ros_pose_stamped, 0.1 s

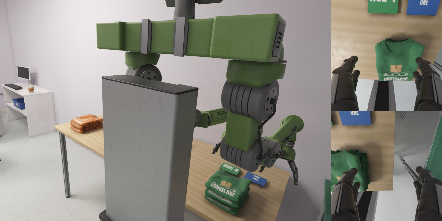R 533 -286 196, -10 0 -99, 0 -100 0, 126, tips 19 -74 147, 18 74 146, -18 74 147, -18 -74 147. L 532 -30 196, -10 0 -99, 1 -100 -1, 126, tips 19 74 147, 18 -74 147, -18 -74 147, -18 74 147. Base. Camera -476 -335 733, 77 57 -29, 61 -79 6
right_pose: {position: {x: 0.5325, y: -0.2864, z: 0.1958}, orientation: {x: 0.999, y: 0.000, z: -0.052, w: 0.001}}
right_gripper: {position: 0.1261}
right_thumb: {thumb_x: 0.0187, thumb_y: -0.0741, thumb_z: 0.1468}
right_index: {index_x: 0.0184, index_y: 0.0740, index_z: 0.1462}
right_middle: {middle_x: -0.0184, middle_y: 0.0741, middle_z: 0.1467}
right_ring: {ring_x: -0.0184, ring_y: -0.0744, ring_z: 0.1466}
left_pose: {position: {x: 0.5325, y: -0.0299, z: 0.1957}, orientation: {x: -0.999, y: -0.004, z: 0.052, w: 0.002}}
left_gripper: {position: 0.1261}
left_thumb: {thumb_x: 0.0188, thumb_y: 0.0736, thumb_z: 0.1467}
left_index: {index_x: 0.0184, index_y: -0.0739, index_z: 0.1467}
left_middle: {middle_x: -0.0184, middle_y: -0.0739, middle_z: 0.1467}
left_ring: {ring_x: -0.0184, ring_y: 0.0740, ring_z: 0.1466}
base: {forward: 0.0000, left: 0.0000, turn_left: 0.000}

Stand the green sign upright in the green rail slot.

right_pose: {position: {x: 0.5343, y: -0.2861, z: 0.1949}, orientation: {x: 0.999, y: 0.000, z: -0.054, w: 0.001}}
right_thumb: {thumb_x: 0.0187, thumb_y: -0.0750, thumb_z: 0.1461}
right_middle: {middle_x: -0.0184, middle_y: 0.0741, middle_z: 0.1461}
right_ring: {ring_x: -0.0184, ring_y: -0.0748, ring_z: 0.1459}
left_pose: {position: {x: 0.5343, y: -0.0295, z: 0.1948}, orientation: {x: -0.999, y: -0.004, z: 0.054, w: 0.002}}
left_thumb: {thumb_x: 0.0189, thumb_y: 0.0736, thumb_z: 0.1467}
left_index: {index_x: 0.0184, index_y: -0.0738, index_z: 0.1468}
left_middle: {middle_x: -0.0184, middle_y: -0.0738, middle_z: 0.1467}
left_ring: {ring_x: -0.0184, ring_y: 0.0732, ring_z: 0.1463}
base: {forward: 0.0248, left: 0.0026, turn_left: 0.000}
